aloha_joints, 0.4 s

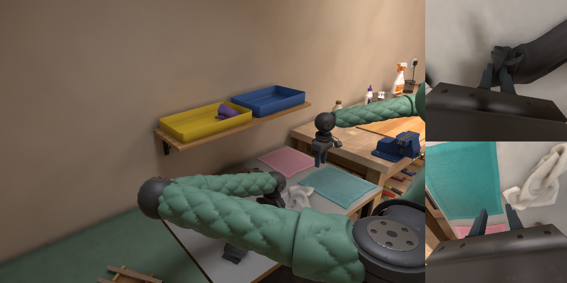R joints 101 69 -109 124 88 -81 49, 620 -362 162, 0 0 -100, -9 100 0, 40. L joints 88 28 -111 119 73 -79 66, 594 13 21, 7 12 -99, 48 87 14, 17. Torso joints 654. Camera -49 678 856, 75 -50 -43, -57 -82 -6
[1.533, 0.488, -1.930, 2.076, 1.280, -1.383, 1.145, 0.16, 1.762, 1.212, -1.894, 2.165, 1.537, -1.410, 0.857, 0.37, 0.654]

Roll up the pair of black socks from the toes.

[1.525, 0.509, -1.924, 2.074, 1.283, -1.360, 1.122, 0.08, 1.763, 1.212, -1.894, 2.165, 1.538, -1.411, 0.856, 0.37, 0.654]
